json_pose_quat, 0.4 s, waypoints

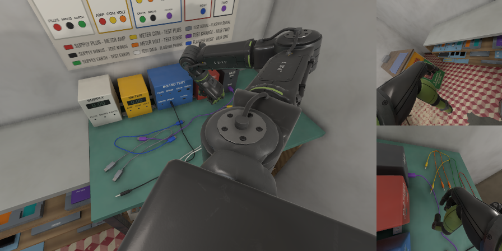R 197 -639 77, 22 -19 -95, -97 -16 -19, 14, tips 17 26 107, 17 67 108, 7 43 74, -10 40 66, -21 39 60. L 331 325 259, 0 0 -100, -100 0 0, 96, tips 15 12 123, 21 -106 124, 4 -106 125, -13 -107 122, -28 -104 102. Base. Head -67 50. Camera 50 -72 575, 26 -60 -76, -92 -39 0
{"right": {"position": [0.197, -0.639, 0.077], "rotation": [0.000, 0.747, -0.647, 0.150], "gripper": 0.014, "thumb": [0.017, 0.026, 0.107], "index": [0.017, 0.067, 0.108], "middle": [0.007, 0.043, 0.074], "ring": [-0.010, 0.040, 0.066], "little": [-0.021, 0.039, 0.060]}, "left": {"position": [0.331, 0.325, 0.259], "rotation": [0.001, 0.707, -0.707, 0.000], "gripper": 0.096, "thumb": [0.015, 0.012, 0.123], "index": [0.021, -0.106, 0.124], "middle": [0.004, -0.106, 0.125], "ring": [-0.013, -0.107, 0.122], "little": [-0.028, -0.104, 0.102]}, "base": [0.000, 0.000, 0.000], "head": [-1.166, 0.864]}

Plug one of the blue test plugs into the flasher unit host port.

{"right": {"position": [0.267, -0.546, 0.069], "rotation": [0.049, 0.570, -0.813, 0.107], "thumb": [0.018, 0.026, 0.107], "middle": [0.006, 0.044, 0.074]}, "left": {"position": [0.332, 0.326, 0.259], "rotation": [0.002, 0.707, -0.707, 0.000]}}
